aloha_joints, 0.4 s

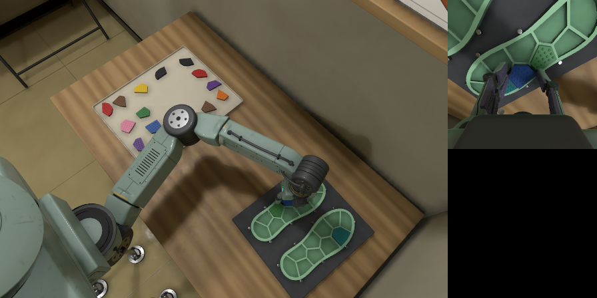R joints -21 98 80 94 -99 -99 56, 700 -238 44, 0 0 -100, -76 65 0, 55. Torso joints 569. Base. Camera 393 -278 962, 27 30 -91, 75 -66 0
[-0.362, 1.715, 1.395, 1.633, -1.729, -1.736, 0.977, 0.46, 0.569, 0.000, 0.000, 0.000]

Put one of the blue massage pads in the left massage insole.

[-0.363, 1.713, 1.397, 1.637, -1.725, -1.733, 0.975, 0.55, 0.568, 0.000, 0.000, 0.000]
